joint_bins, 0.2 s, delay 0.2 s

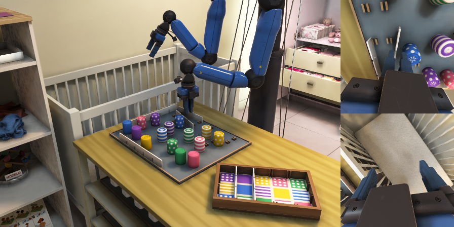R joints 29 -1 143 0 -111 -18, 405 -395 1050, 46 -25 -85, -23 -96 16, 94. L joints -25 2 108 0 -109 114, 407 66 860, 0 1 -100, 100 -2 0, 15. Torso joints 711. Base. Camera 1108 1369 1555, -38 -82 -43, -90 43 -3

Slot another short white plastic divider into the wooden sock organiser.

128 128 128 128 128 128 255 124 129 118 128 137 132 41 128 128 128 128
